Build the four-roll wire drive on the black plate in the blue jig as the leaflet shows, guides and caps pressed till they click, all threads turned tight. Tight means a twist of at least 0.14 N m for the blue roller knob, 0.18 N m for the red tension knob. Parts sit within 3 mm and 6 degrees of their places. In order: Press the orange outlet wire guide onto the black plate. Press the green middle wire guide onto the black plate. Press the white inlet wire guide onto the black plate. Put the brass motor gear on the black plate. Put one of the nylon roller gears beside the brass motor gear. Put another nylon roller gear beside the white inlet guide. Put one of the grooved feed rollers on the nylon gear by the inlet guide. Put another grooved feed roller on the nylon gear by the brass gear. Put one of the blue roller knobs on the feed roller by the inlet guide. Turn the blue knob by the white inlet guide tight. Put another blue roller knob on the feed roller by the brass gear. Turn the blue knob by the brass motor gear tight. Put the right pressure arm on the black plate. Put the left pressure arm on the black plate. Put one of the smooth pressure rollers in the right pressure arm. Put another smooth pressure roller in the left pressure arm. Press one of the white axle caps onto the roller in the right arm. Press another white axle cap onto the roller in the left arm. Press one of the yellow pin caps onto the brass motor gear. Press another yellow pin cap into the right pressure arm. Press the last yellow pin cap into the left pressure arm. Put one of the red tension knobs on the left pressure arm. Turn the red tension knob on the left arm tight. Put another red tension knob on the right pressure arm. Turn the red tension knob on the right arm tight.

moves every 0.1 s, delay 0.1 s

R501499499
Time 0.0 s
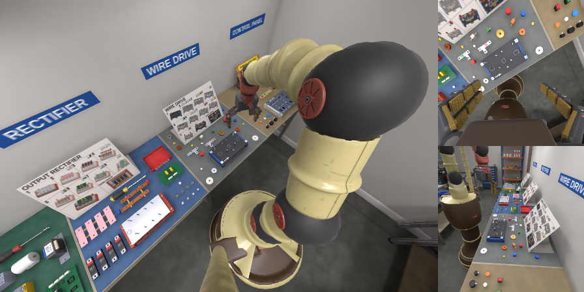C559 R532652375500600500597500522132e542530284

B502497503
B506490513
B512479525
B518469538
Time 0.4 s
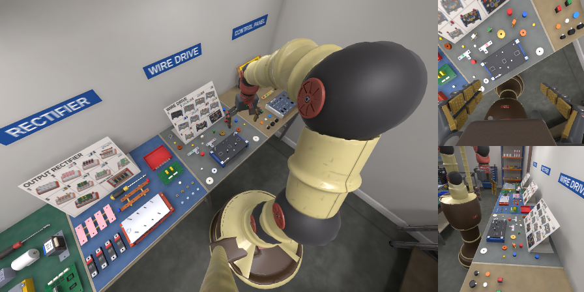C559 R533651376501600500597499522132e542529285

B524460549
B528453558
B532448565
B535445569
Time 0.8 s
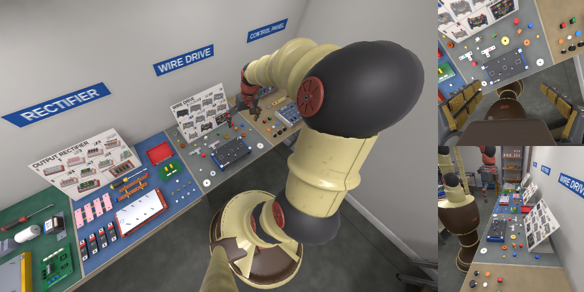C559 R533652376500600500597500522132e540530284

B536443571
R500498499 B536443570
B534446567
B531451561
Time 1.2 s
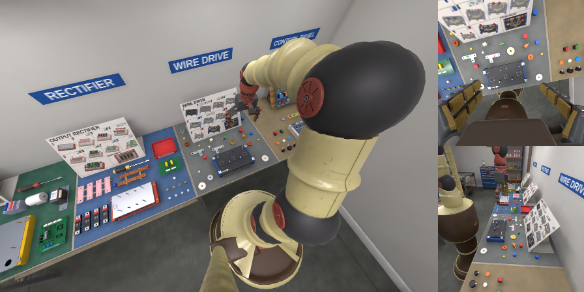C559 R532652376501600500597500522132e539530283

B526457553
B521465543
B515474532
B509485519
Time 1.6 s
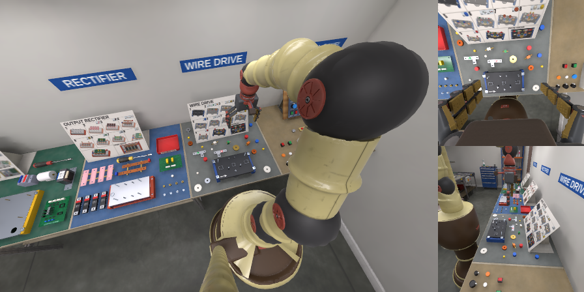C560 R532652375500600500597500522132e539530282

hold
hold
hold
hold
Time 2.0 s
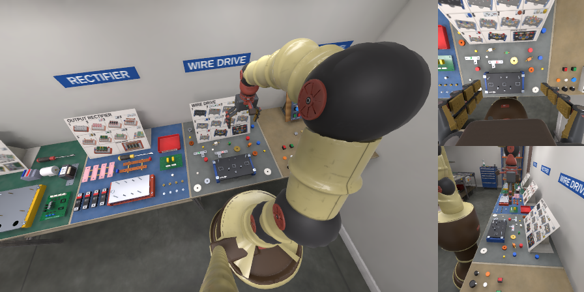C559 R532651375501600500597500522132e542529284

hold
hold
hold
hold
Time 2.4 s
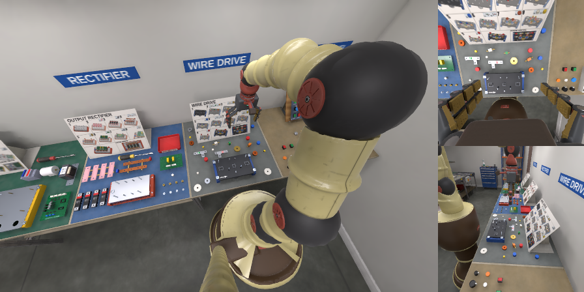C559 R532652375500600500597500522132e541530284

hold
R501502499e499505504
R501510499e499512504
R501518499e499520505
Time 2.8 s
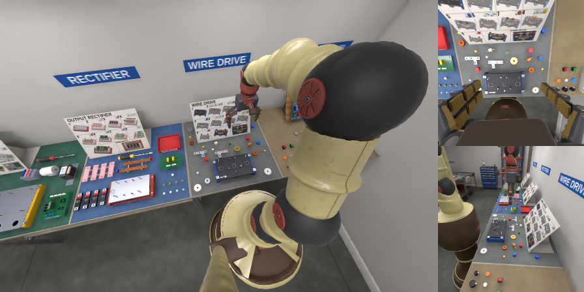C559 R532652376500600500597500522132e542529285

R501524499e499523505
R501525499e499524506
R501523499e499523505
R501519499e500522503
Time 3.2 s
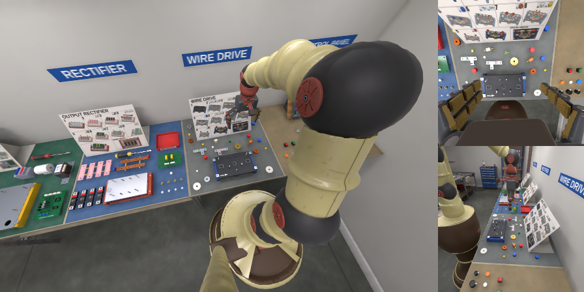C559 R532653375500600500597500522132e541529285

R501517499e500522502
R501512499e500521500
R501505499
hold
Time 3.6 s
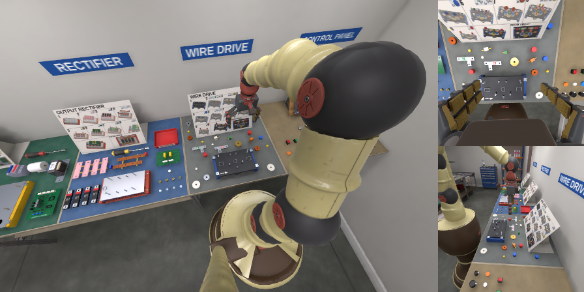C559 R532652375500600500597500522132e542529285

hold
hold
hold
R504494500500500500460
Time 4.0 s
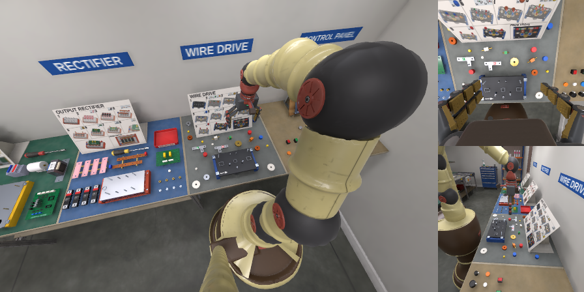C559 R532651376500600500597500522132e542530285

R507489503500499500460
R513494506500494500460
R518504509500488500500
R519510510500484500460
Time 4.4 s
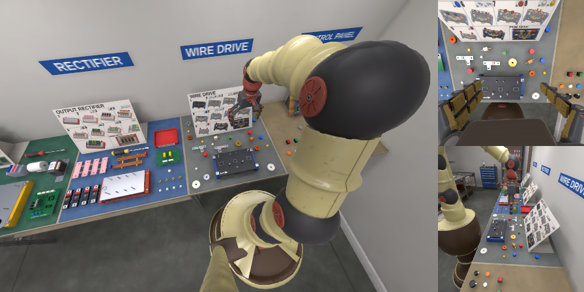C559 R536650378500600500596500528128e542529285

R517511510500482500460
R516512508501481500460
R514512506501481500460
R513511506501481500460
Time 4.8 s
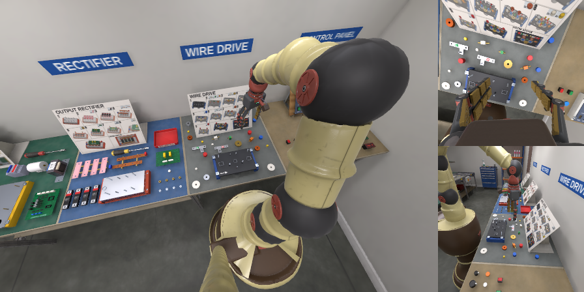C559 R543655382500600500585500553093e544531291

R511512505500481499460
R510513505500481499460
R510512505501481500460
R510512505501481500500
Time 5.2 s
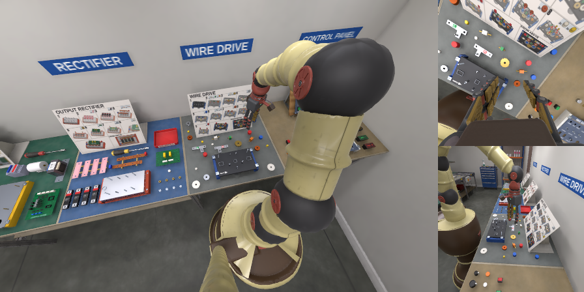C559 R547661384500600499567500574056e545534296

R509512504501481500500
R508512503500481500500
R507512503500481500500
R507513503501480500500
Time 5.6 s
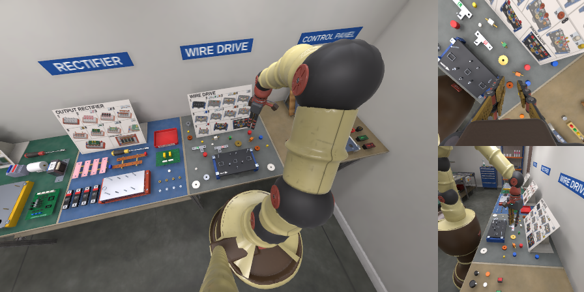C559 R551666386500600500543500590030e546536300

R507513503501480500500
R506513503500481500500
R506513503500481500500
R506514502501481500500
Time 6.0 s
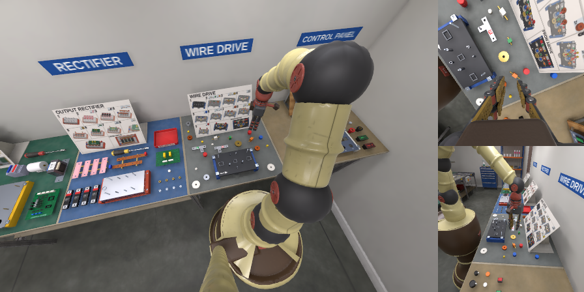C559 R553673388500600499516501599030e548538305

R506513502501481500500
R505514501501481499500
R504515502500481499500
R504516502500481500500
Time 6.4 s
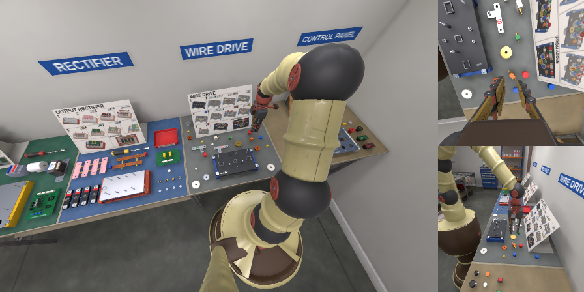C559 R556679389500600500488500599030e549541309

R504515502501481500500
R504516501501481500500
R504517501500481500500
R503518501500481500500
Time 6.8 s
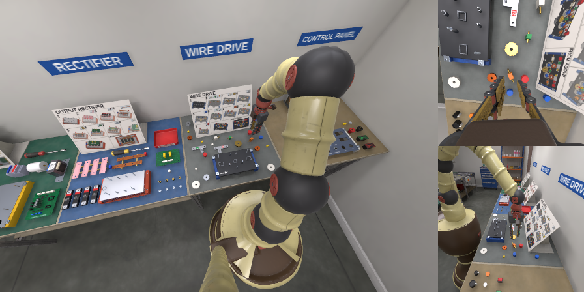C559 R557687390500600500460500592030e550544313

R503519501500481500500
R502519500501483500500
R502519500501485500500
R501520499501489500500
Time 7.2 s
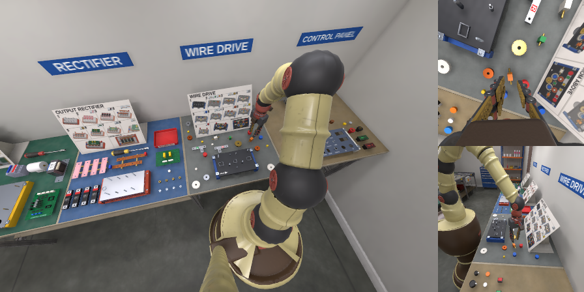C559 R558695391500600500438500578030e551548319

R501519499500493500500
R501516500
R501512500
R500506499
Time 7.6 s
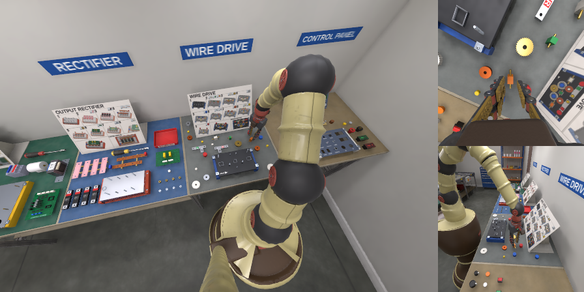C559 R559704391500600499431500572030e552553324

hold
hold
hold
hold
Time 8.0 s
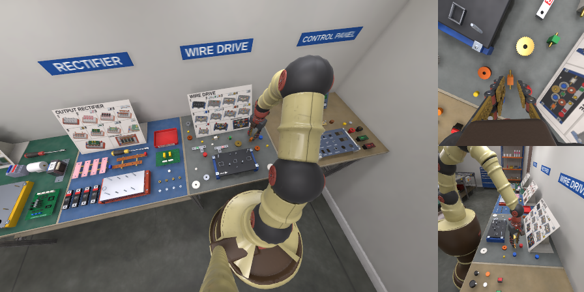C559 R559705391500600500431500573030e552554325

R500498498
R499497498
hold
hold
R500498499
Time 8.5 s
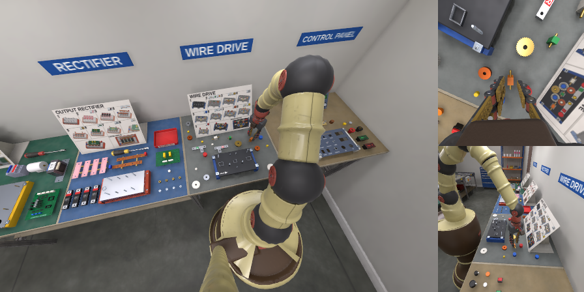C559 R559704391500600500431500573030e552554324

hold
R500502498501501500500
R499509496501503500500
R499514496500504500500
R499514498
R500511499
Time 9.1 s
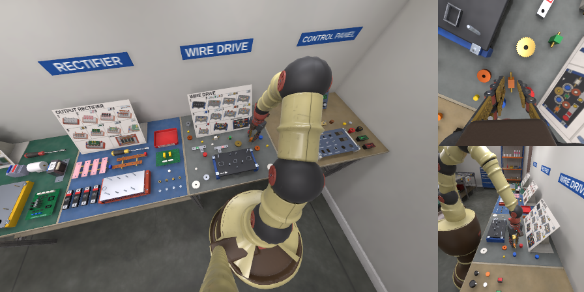C559 R558708390500600500434500575030e552555326

R500507499
R500504499
hold
hold
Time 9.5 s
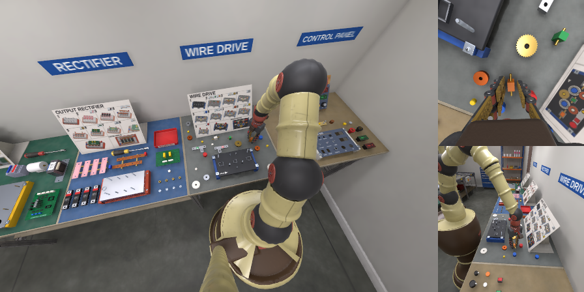C559 R558712390500600500434500575030e552558328

hold
R500498499500500500478
hold
hold
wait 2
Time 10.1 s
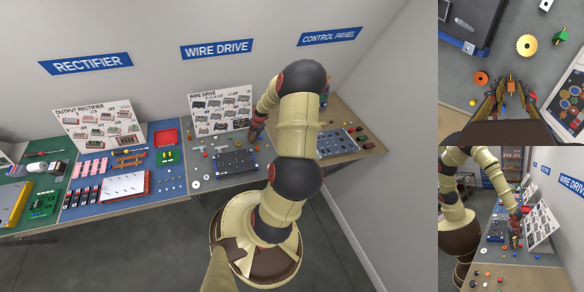C559 R559712390500600500434500575029e552558328

hold
hold
hold
hold
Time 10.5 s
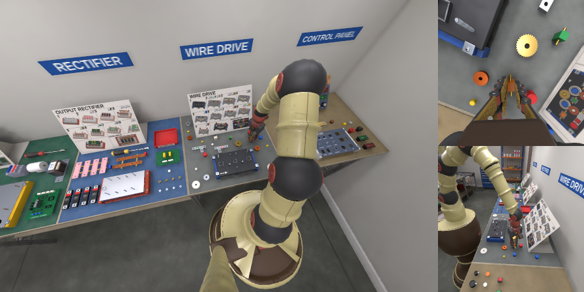C559 R559712390500600500434500575016e552558328

hold
hold
hold
R499484497500501500500
R499469495500503500500
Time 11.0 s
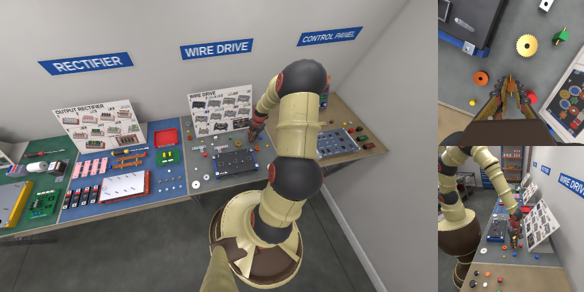C559 R559712390500600500434500575015e552558328

R497456489501507500500
R495453480500511500500
R491457469500514500500
R489465460499516500500
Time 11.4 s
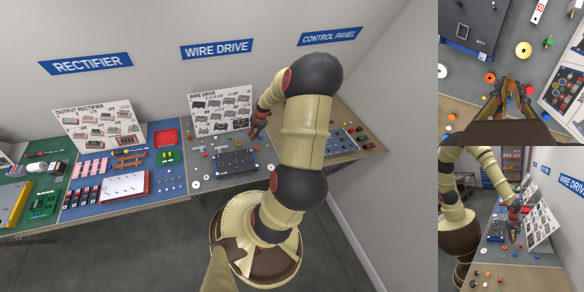C559 R557697386500600501442499581015e550548316

R487477453499517500500
R487486449499517500500
R487497449499516500500
R488505452499514500500
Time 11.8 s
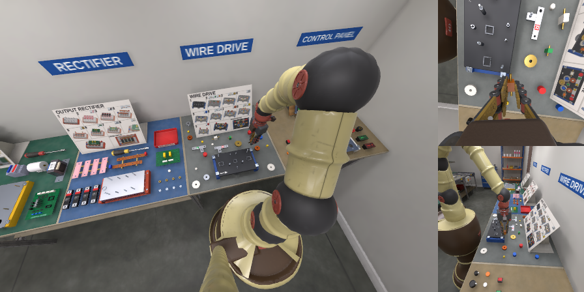C559 R553687368500600502462499593015e547538298

R490512460498510500500
R492516469499506501500
R496517482499503501500
R499516490
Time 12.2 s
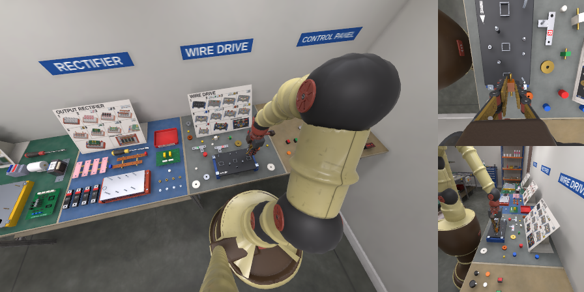C559 R548691352501600501477500597015e546536291

R500510496
R500506498
R500503498
hold
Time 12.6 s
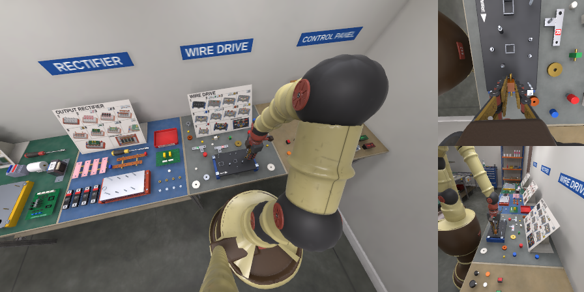C559 R547696349500600500478500598015e546538294

hold
R501499500
hold
hold
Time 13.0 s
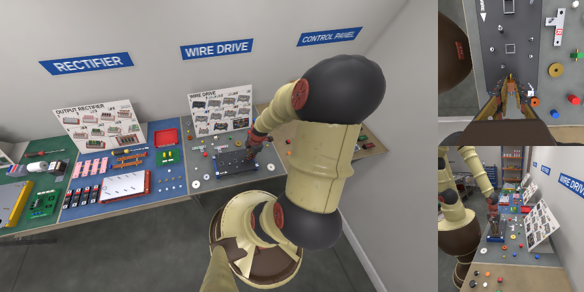C559 R548697349500600500478500598015e546538295

hold
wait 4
R501502499500501500500
R502506500
R502508500
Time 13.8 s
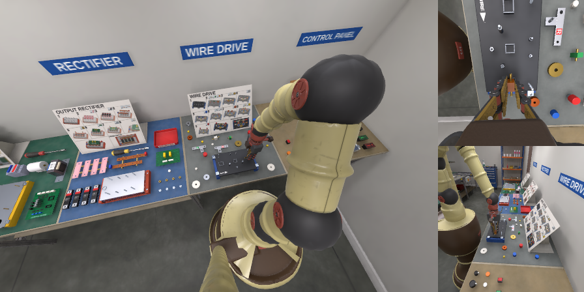C559 R548698349500600500479500598015e546538296

R501507500
R500506499
R501508499
hold
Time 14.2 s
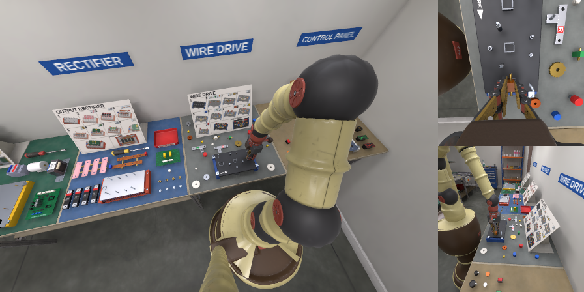C559 R548700350500600500479500598015e546539298

hold
R501505499
R501502499
R500500499
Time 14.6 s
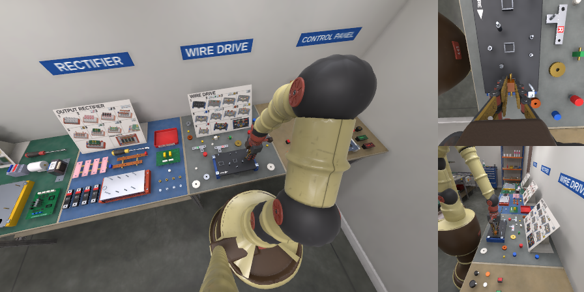C559 R548700350500600500479500598015e546539299

R500498498
hold
hold
R501498499500500500515
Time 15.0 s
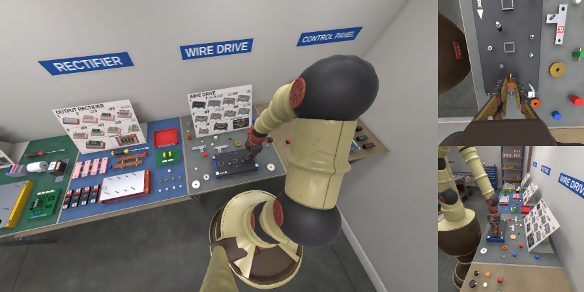C559 R548700349500600500479500598015e546539297

hold
hold
hold
R500498499
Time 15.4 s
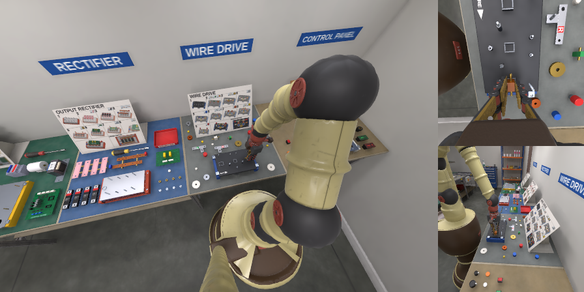C559 R548699349500600500479500598020e546539297

R500498499
hold
hold
R500493499
R500482499
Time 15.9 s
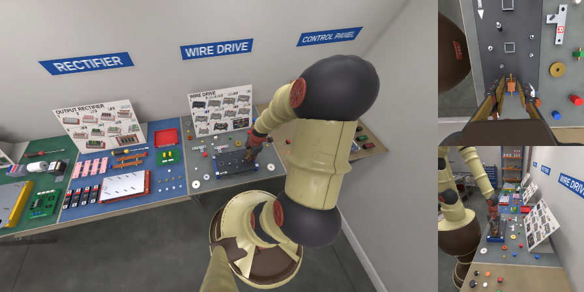C559 R548699349500600500479500598030e546539297

R497475504
R492475512
R485482525
R478490538500499500500
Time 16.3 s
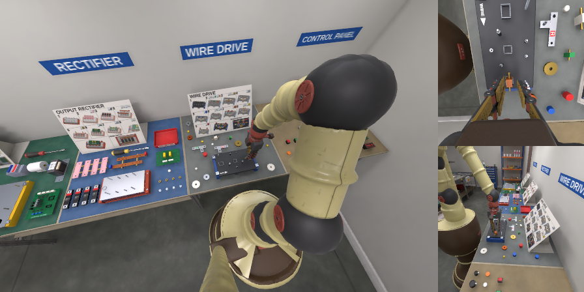C559 R546691352500600500479500598030e545536292

R473498545
R472503547500498500500
R472508546
R473512544501498501500
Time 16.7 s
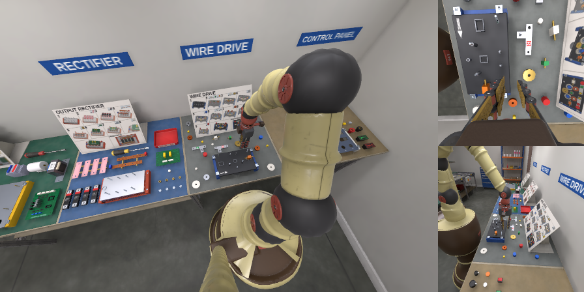C559 R536690369501600499477501597030e541540302

R475515541
R479518536
R483519529
R489519521
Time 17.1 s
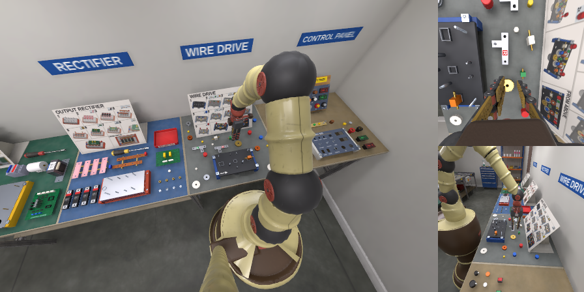C559 R525696387501600499476501597030e536548317

R493516512501499501500
R497511505
R500506501
R501502499501500500500
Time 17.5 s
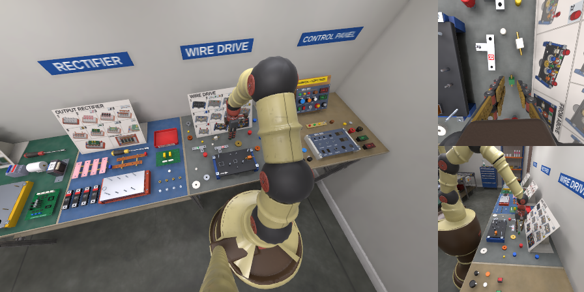C560 R522704393500600499475501597030e533555325

hold
R501498500
hold
hold
R502505500
